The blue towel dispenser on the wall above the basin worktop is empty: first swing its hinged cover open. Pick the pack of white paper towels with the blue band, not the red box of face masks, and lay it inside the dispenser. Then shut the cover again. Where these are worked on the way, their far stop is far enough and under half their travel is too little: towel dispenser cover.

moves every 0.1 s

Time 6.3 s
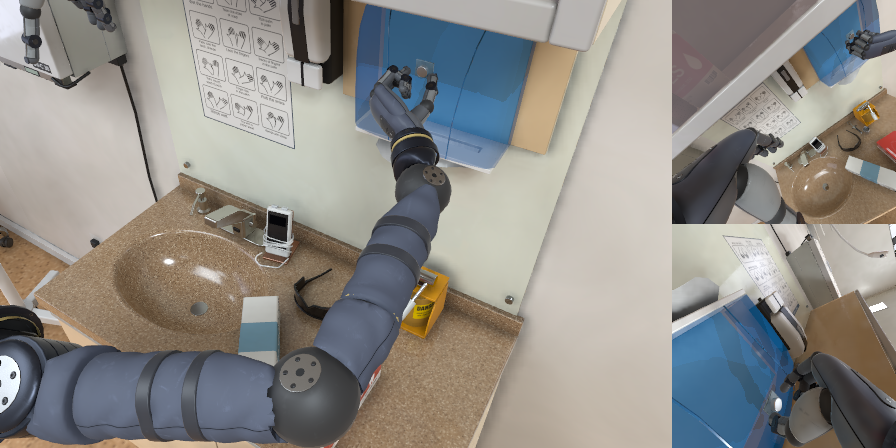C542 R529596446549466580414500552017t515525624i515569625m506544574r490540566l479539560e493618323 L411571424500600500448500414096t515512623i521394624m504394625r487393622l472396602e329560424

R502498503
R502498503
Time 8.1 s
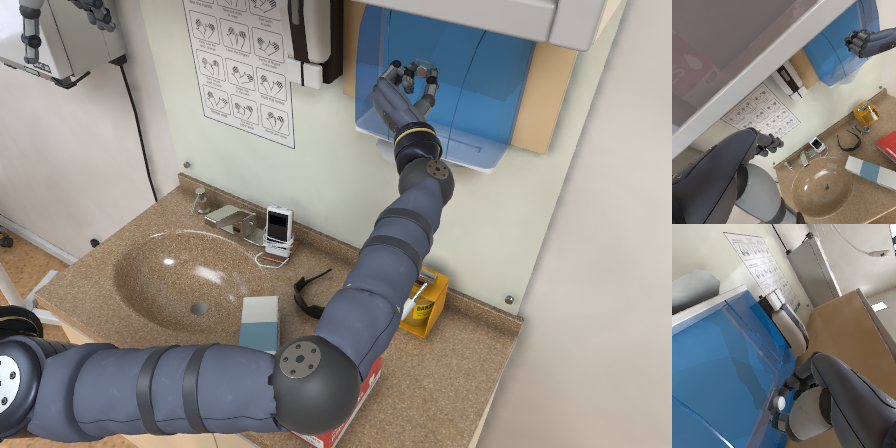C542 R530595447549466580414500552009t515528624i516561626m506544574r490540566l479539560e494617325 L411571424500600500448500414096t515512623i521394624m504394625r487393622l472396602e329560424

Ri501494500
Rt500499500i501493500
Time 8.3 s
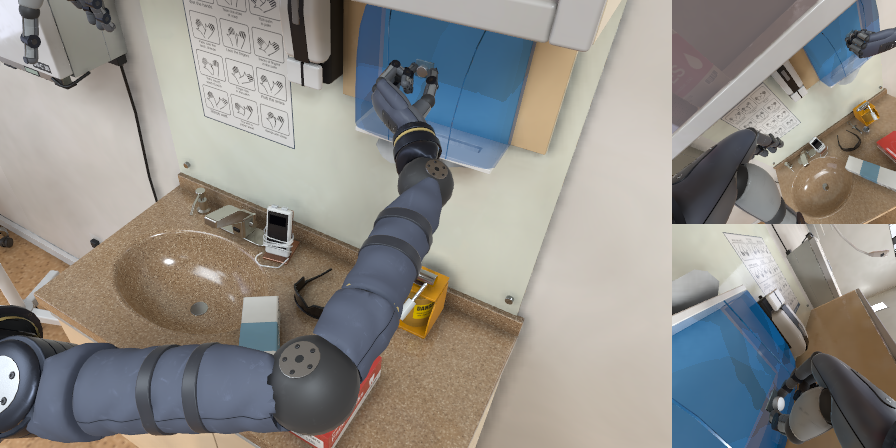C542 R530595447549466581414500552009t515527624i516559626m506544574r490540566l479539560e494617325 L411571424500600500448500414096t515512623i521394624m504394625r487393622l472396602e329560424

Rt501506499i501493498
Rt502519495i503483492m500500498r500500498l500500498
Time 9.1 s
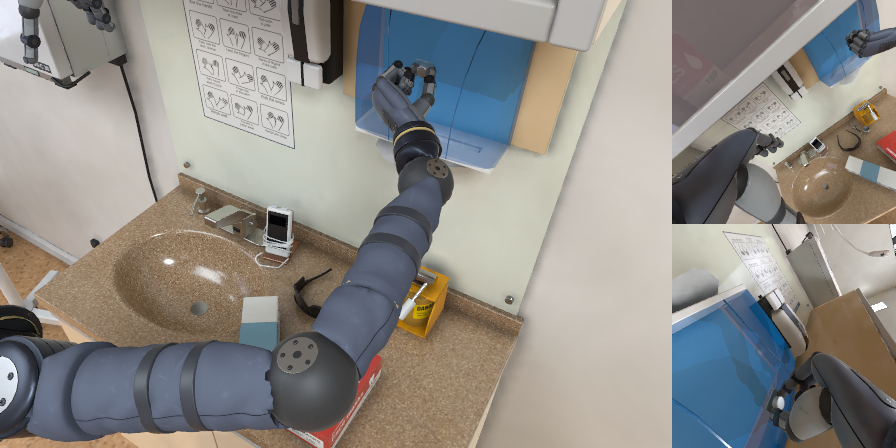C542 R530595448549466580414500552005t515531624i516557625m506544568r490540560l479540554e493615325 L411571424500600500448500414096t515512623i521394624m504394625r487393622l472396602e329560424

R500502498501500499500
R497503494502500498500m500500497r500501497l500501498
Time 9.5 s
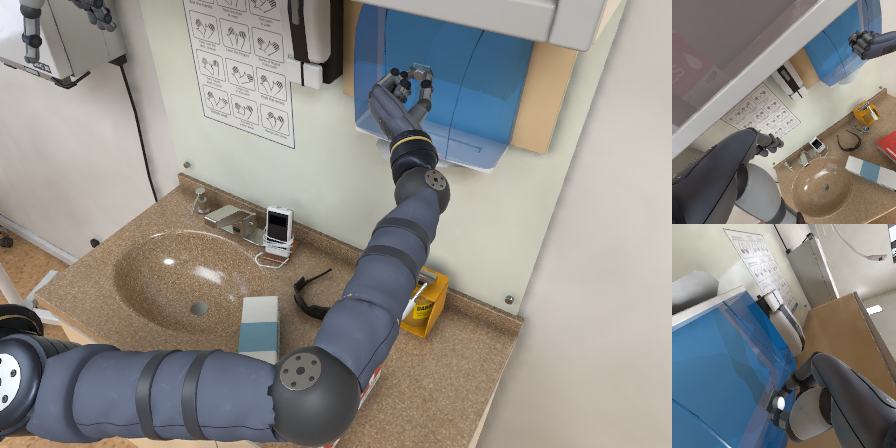C542 R528596444547460578414500552005t514531624i516557625m506544565r490541557l478541552e494618322 L411571425500600500448500414096t515512623i521394624m504394625r487393622l472396602e329560424

R486514476510500494500t504529488m500501498r500501499
R484518473512500492500
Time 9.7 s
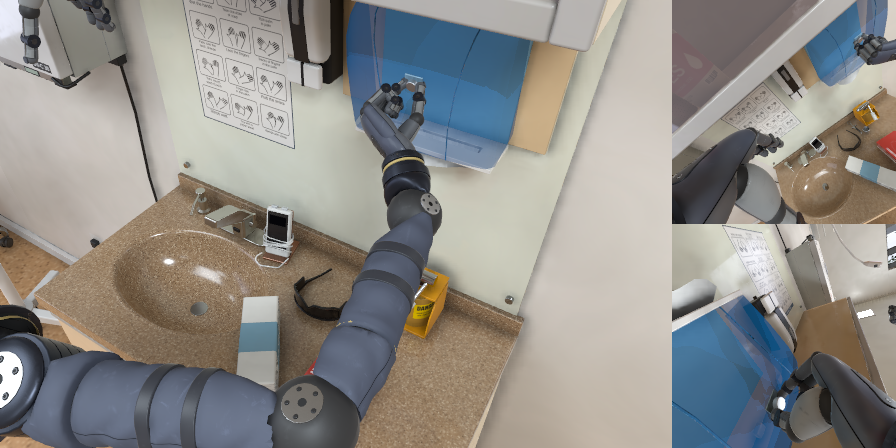C542 R525599438545451575414500552005t514530624i516557625m506545564r490541557l478541551e494623317 L411571424500600500448500414096t515512623i521394624m504394625r487393622l472396602e329560424

R483525472514500491500
R484530473515500490500i506471485m500500499r499502499l500501500
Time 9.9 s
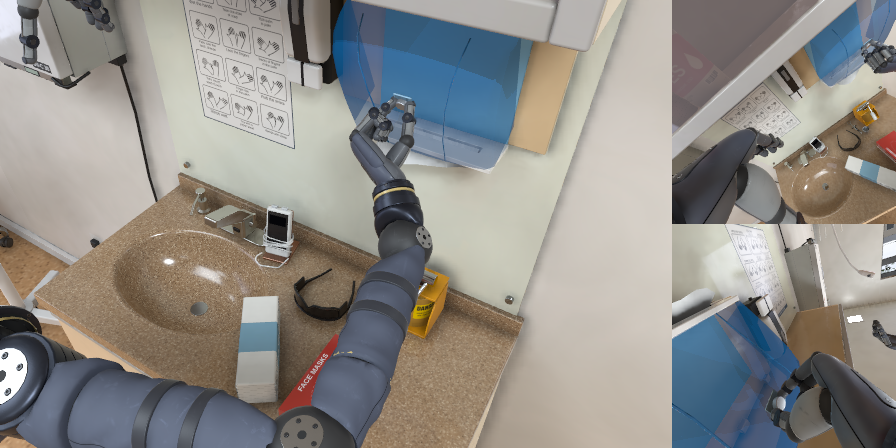C542 R520604432542440569414500552005t514531624i516557625m506545563r490542556l478541551e493628312 L411571424500600500448500414096t515512623i521394624m504394625r487393622l472396602e329560424

R486535476516500490500
R487538479516500490500
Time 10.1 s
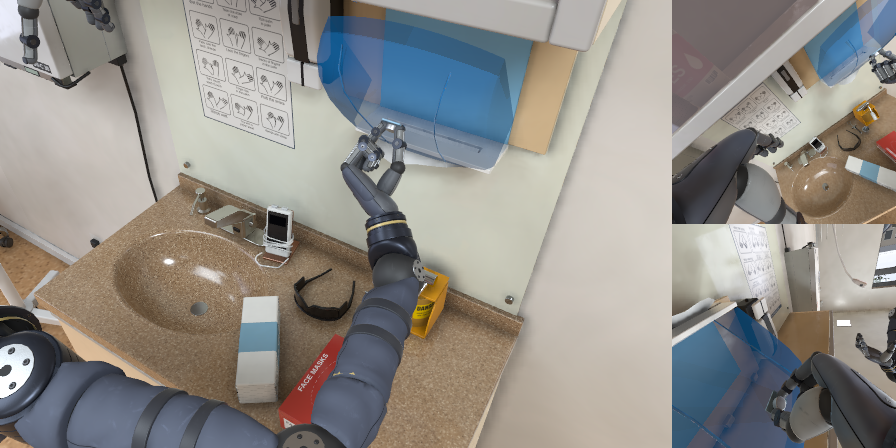C542 R517611426537429561414500552005t513531624i516557625m506545563r490543556l478542551e492632309 L411571424500600500448500414096t515512623i521394624m504394625r487393622l472396602e329560424

R490542483516500490500
R492543487516500490500
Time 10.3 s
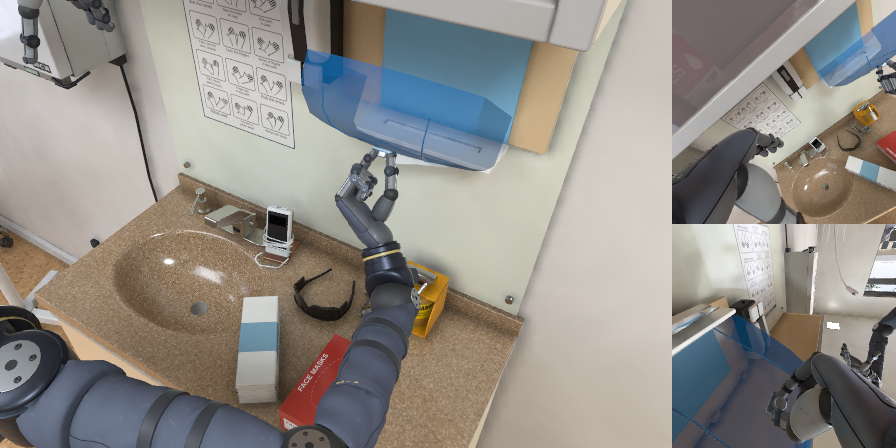C542 R515620422531420551414500552005t513531624i516557625m506545563r490543556l478542551e493635310 L411571424500600500448500414096t515512623i521394624m504394625r487393622l472396602e329560424

R496544492516500490500
R498544497516500490500
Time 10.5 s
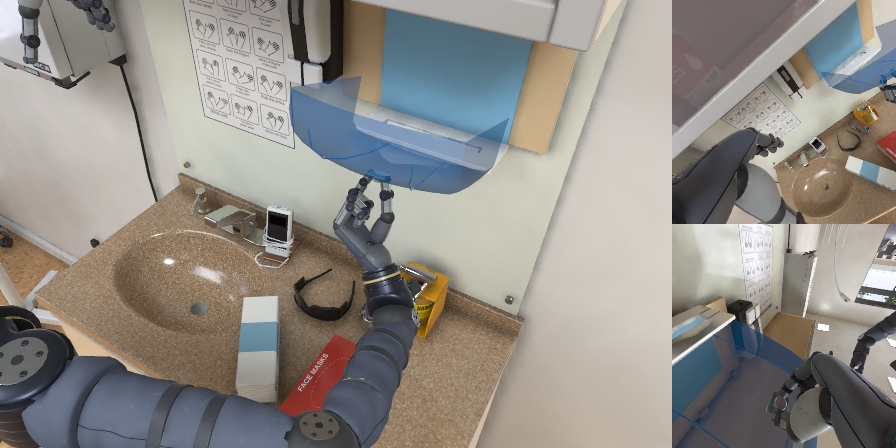C542 R513629420525412542414500551005t512531624i516557625m506545563r490543556l478542551e494638316 L411571424500600500448500414096t515512623i521394624m504394625r487393622l472396602e329560424

R500540501514500491500t507528489e507517541
R502533503512500493500e504515539
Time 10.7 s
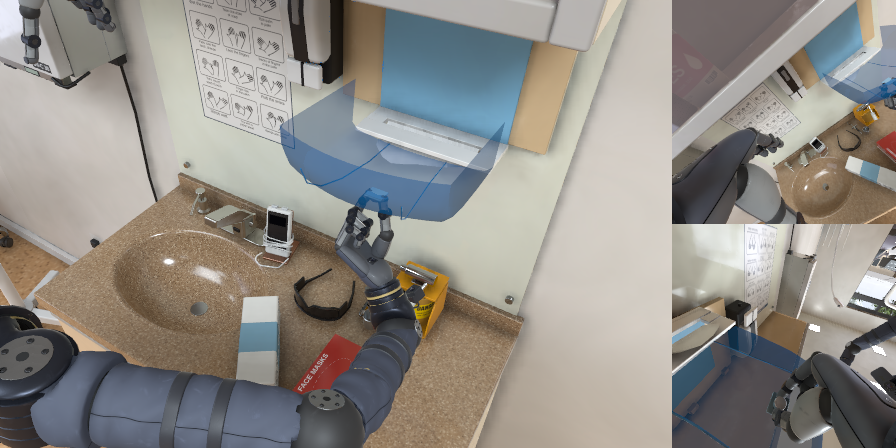C542 R513637419519407533414500551005t513531624i516557625m506545563r490543556l478542551e495641324 L411571424500600500448500414096t515512623i521394624m504394625r487393622l472396602e329560424

R503526505510500494500
R503520505508501495500
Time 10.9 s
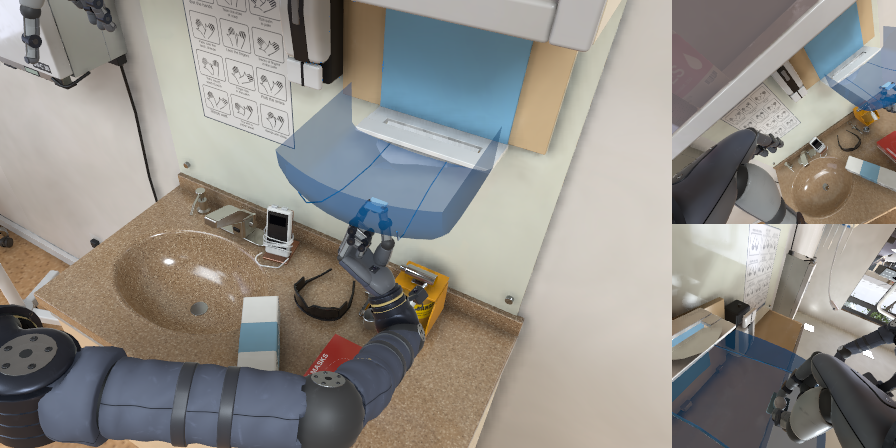C542 R514643420515405526414500551005t513531624i516557625m506545563r490543556l478542551e496645332 L411571424500600500448500414096t515512623i521394624m504394625r487393622l472396602e329560424

R502512504505501497500
R501506502503500499500t507525490i505473487
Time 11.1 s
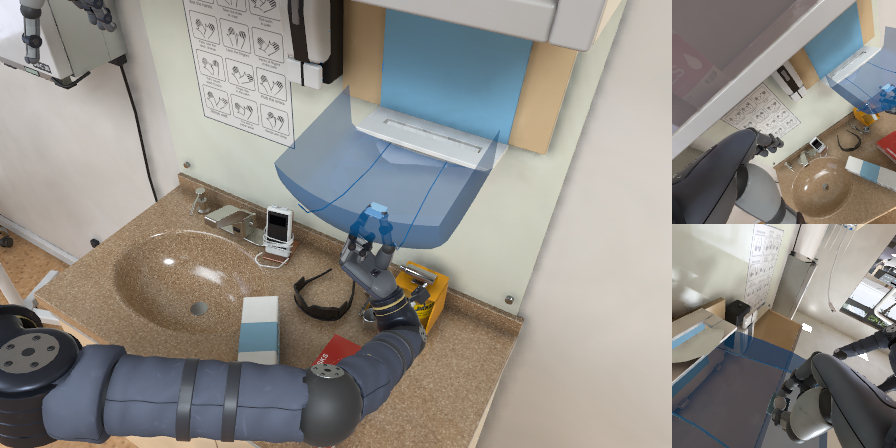C542 R514645421514404523415500552005t513531624i516557625m506545563r490543556l478542551e495648337 L411571424500600500448500414096t515512623i521394624m504394625r487393622l472396602e329560424

R501502501t507521493i504477490
Rt507520494i504478491
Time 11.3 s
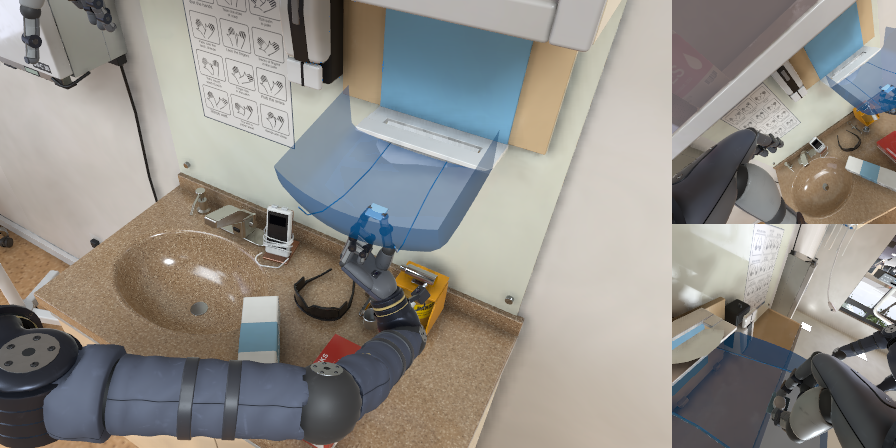C542 R514646421514403522414500552005t514531624i517557626m506545563r490543556l478542551e495649338 L411571424500600500448500414096t515512623i521394624m504394625r487393622l472396602e329560424

R500499501500500500500t506515496i502482493
Rt506518494i503479491
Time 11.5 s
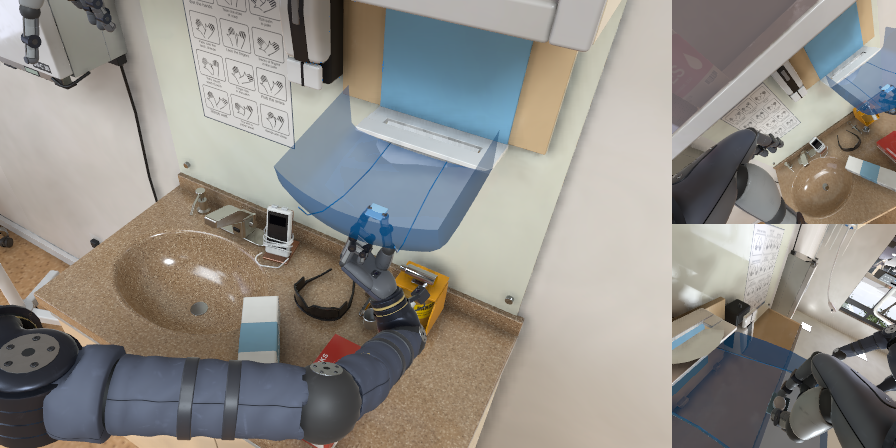C542 R514646421514403522415500552006t514531624i516557626m506545562r490543556l478542551e495649338 L411571424500600500448500414096t515512623i521394624m504394625r487393622l472396602e329560424

Rt505516495i503483493
Rt502506499i501494498
Rt500499500i500501500
Rt500498500i500502500
R500498500t500497500i499503500
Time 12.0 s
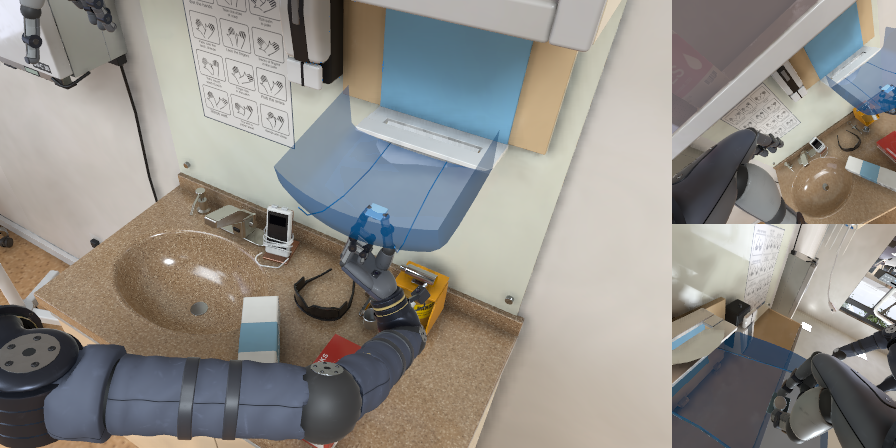C542 R514646421514403522414499552008t513529624i516560626m506545562r490543556l478542551e495649338 L411571424500600500448500414096t515512623i521394624m504394625r487393622l472396602e329560424

Rt500496500i499504500
Rt501487500i499514499m500499505r500498504l501498503
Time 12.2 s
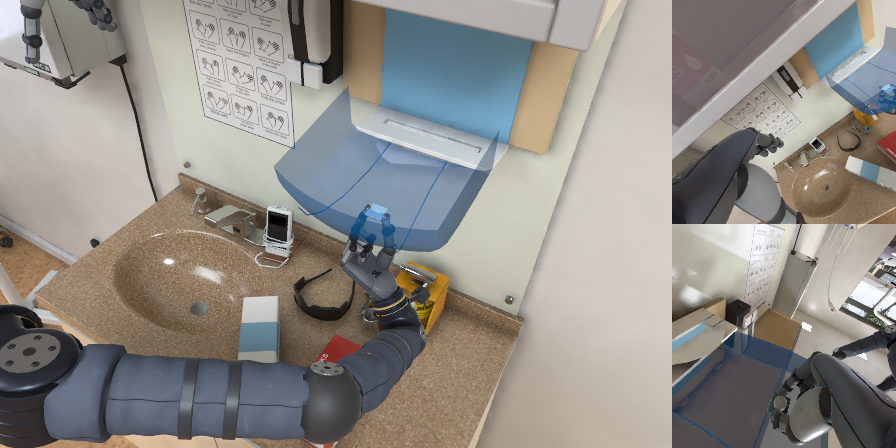C542 R515646421514403522414500552011t513528624i515562626m506545563r490543556l478542551e495649338 L411571424500600500448500414096t515512623i521394624m504394625r487393622l472396602e329560424

Rt502486501i499516499m500499504r500499503l500499503
Rt502487501i500515499m500499507r500498506l500499504
